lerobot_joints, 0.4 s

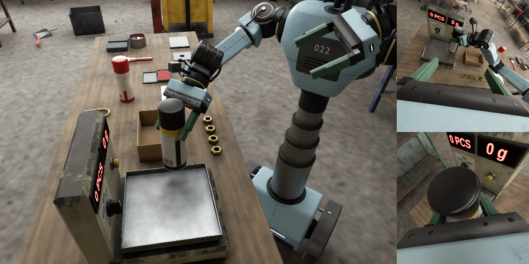R joints 55 26 -35 103 -155 89 34, 613 -190 256, 78 4 -62, 6 -100 0, 66. L joints 71 20 -25 127 -108 98 37, 393 35 433, 48 -71 -51, -76 -63 16, 110. Torso joints 279. Camera 1009 189 705, -62 -46 -64, -60 80 0
{"right_j1.pos": 55.1, "right_j2.pos": 26.3, "right_j3.pos": -34.7, "right_j4.pos": 102.9, "right_j5.pos": -154.5, "right_j6.pos": 88.7, "right_j7.pos": 34.4, "right_grip.pos": 60, "left_j1.pos": 71.2, "left_j2.pos": 20.2, "left_j3.pos": -24.9, "left_j4.pos": 126.5, "left_j5.pos": -108.3, "left_j6.pos": 98.0, "left_j7.pos": 37.2, "left_grip.pos": 100, "t1.pos": 279.2}

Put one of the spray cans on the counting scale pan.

{"right_j1.pos": 65.0, "right_j2.pos": 18.1, "right_j3.pos": -48.1, "right_j4.pos": 85.0, "right_j5.pos": -153.8, "right_j6.pos": 77.9, "right_j7.pos": 38.6, "right_grip.pos": 54, "left_j1.pos": 71.4, "left_j2.pos": 20.1, "left_j3.pos": -24.9, "left_j4.pos": 126.4, "left_j5.pos": -108.2, "left_j6.pos": 98.0, "left_j7.pos": 37.3, "left_grip.pos": 100, "t1.pos": 278.4}
